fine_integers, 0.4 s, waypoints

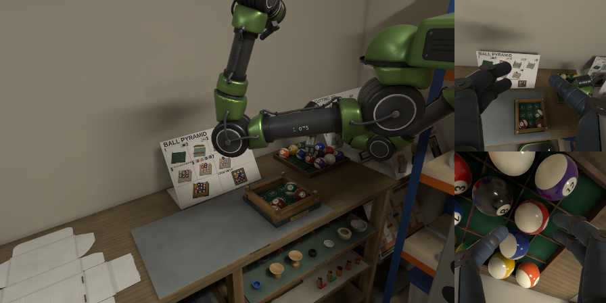R 684 -151 84, 0 0 -100, -58 81 0, 58, tips 0 -38 146, 12 37 147, -12 37 147. L 467 324 670, 83 -16 -53, -12 -99 11, 47, tips 0 33 145, 12 -32 147, -12 -32 146. Base. Camera -300 839 741, 80 -41 -43, -49 -87 -8
68384,-15091,8428,9632,-29857,-11,5757,0,-3772,14577,1152,3682,14671,-1151,3709,14669,46688,32423,67021,26172,-784,14328,4740,0,3284,14536,1151,-3180,14670,-1152,-3152,14621,0,0,0

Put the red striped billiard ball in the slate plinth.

68311,-15007,5150,9645,-29904,58,5744,0,-3739,14582,1152,3758,14675,-1151,3795,14677,46649,32449,67034,26178,-788,14329,4763,0,3257,14528,1152,-3185,14664,-1152,-3254,14608,1,-6,2
